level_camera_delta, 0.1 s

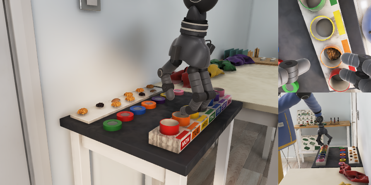R 104 193 559, -10 99 13, 53 17 -83, 51, tips 0 -36 162, 15 37 166, -15 38 166. Camera 274, 0 28 96, 100 -1 0

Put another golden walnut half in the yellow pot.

R470499529498517500499t500498501i500497494m500497494
